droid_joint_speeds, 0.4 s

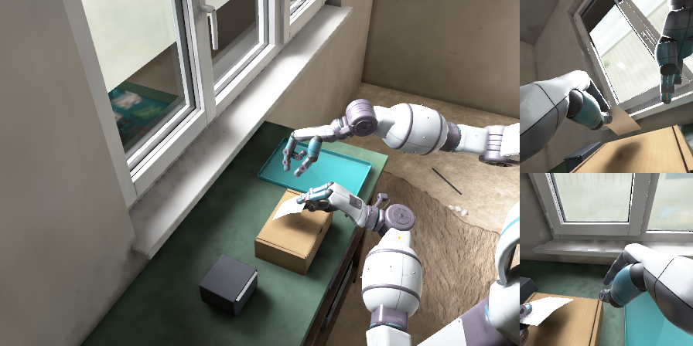R joints 39 41 -24 111 44 -52 46, 717 -161 915, 13 56 -82, 99 -5 13, 4, tips 22 40 153, 24 76 155, 9 54 92. L joints 40 16 -68 108 -77 -91 86, 617 -36 926, 86 27 -43, -38 -24 -90, 0, tips 21 -50 153, 25 -67 155, 9 -55 83. Torso joints 501. Camera 230 791 1886, 40 -62 -68, -85 -52 -2

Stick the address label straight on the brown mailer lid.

[0.00, -0.15, -0.07, 0.05, -0.21, -0.07, 0.10, 0.97, 0.000, 0.000, 0.000, 0.000, 0.000, 0.000, 0.000, 0.000, 0.000, -0.05, 0.00, -0.02, -0.07, -0.05, 0.00, 0.09, 1.00, 0.000, 0.000, 0.000, 0.000, 0.000, 0.000, 0.000, 0.000, 0.000, 0.000]
